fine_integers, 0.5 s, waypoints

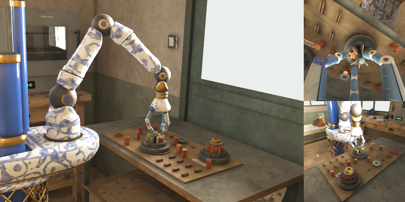R 446 -166 116, 0 1 -100, 4 100 1, 47, tips 0 -31 147, 27 16 147, -27 16 147. Base. Camera -486 -1284 583, 60 76 -23, 79 -61 5
44606,-16644,11567,706,31372,147,4677,0,-3117,14652,2744,1580,14655,-2720,1555,14662,0,0,0

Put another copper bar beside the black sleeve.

39244,-6067,11358,4691,31058,-31,4662,0,-3111,14650,2727,1534,14651,-2670,1538,14657,18,-1,3
